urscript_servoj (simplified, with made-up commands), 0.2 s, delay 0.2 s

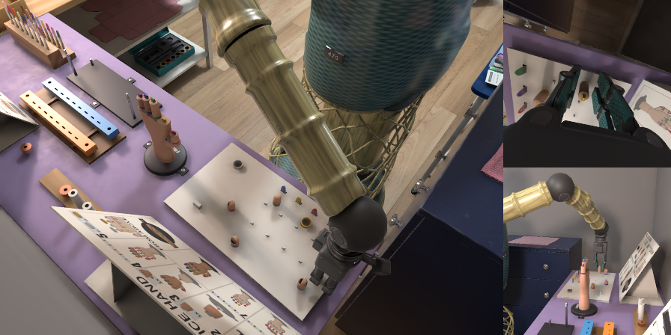R joints 117 -11 60 85 -56 -62 -12, 639 325 871, 0 0 -100, 100 3 0, 31. Torso joints 552. Camera 952 375 1628, -44 -37 -82, -67 74 2
servoj([2.0423, -0.1861, 1.0486, 1.4812, -0.9836, -1.0759, -0.2142])
rq_move(184)
set_torso([0.552])

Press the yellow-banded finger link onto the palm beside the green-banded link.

servoj([2.0433, -0.1849, 1.0479, 1.4849, -0.9850, -1.0725, -0.2128])
rq_move(255)
